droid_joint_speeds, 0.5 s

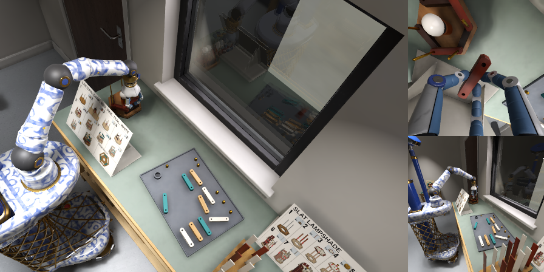R joints -21 41 -21 80 16 62 87, 596 71 183, 0 0 -100, 0 -100 0, 21, tips 0 -22 146, 13 10 145, -13 10 145. Torso joints 586. Base. Camera 58 -762 1423, 47 30 -83, 71 -69 15

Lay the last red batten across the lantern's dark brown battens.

[-0.29, 0.38, 0.07, -0.75, 0.01, 0.35, 0.47, 0.96, 0.000, 0.000, 0.000, -0.002, 0.004, 0.000, 0.002, 0.002, 0.000, 0.000, 0.000, 0.000, 0.000]
